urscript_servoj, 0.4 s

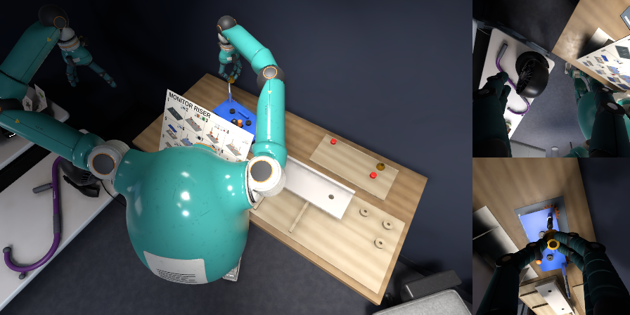R joints 115 28 -83 47 -75 95 -88, 594 -44 1059, 0 -1 -100, 67 -74 1, 11, tips 0 -14 145, 12 12 146, -12 17 147. L joints 148 104 -102 104 -61 115 -58, 332 409 1216, -1 -1 -100, 0 -100 1, 126, tips 0 75 145, 12 -74 147, -12 -74 147. Torso joints 466. Base. Camera -335 -225 1876, 53 10 -84, 14 -99 -3
servoj([2.0113, 0.4870, -1.4424, 0.8196, -1.3121, 1.6581, -1.5439]) # right
rq_move(232) # right
set_thumb([0.000, -0.014, 0.145]) # right
set_index([0.012, 0.012, 0.146]) # right
set_middle([-0.012, 0.017, 0.147]) # right
servoj([2.5898, 1.8207, -1.7815, 1.8099, -1.0635, 2.0046, -1.0162]) # left
rq_move(0) # left
set_thumb([0.000, 0.075, 0.145]) # left
set_index([0.012, -0.074, 0.147]) # left
set_middle([-0.012, -0.074, 0.147]) # left
set_torso([0.466])
set_base([0.000, 0.000, 0.0000])

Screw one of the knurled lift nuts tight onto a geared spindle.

servoj([2.0274, 0.3736, -1.4804, 0.6762, -1.3529, 1.6782, -1.5855]) # right
rq_move(255) # right
set_thumb([0.000, -0.003, 0.140]) # right
set_index([0.012, 0.008, 0.145]) # right
set_middle([-0.012, 0.000, 0.140]) # right
set_base([0.000, 0.000, 0.0001])
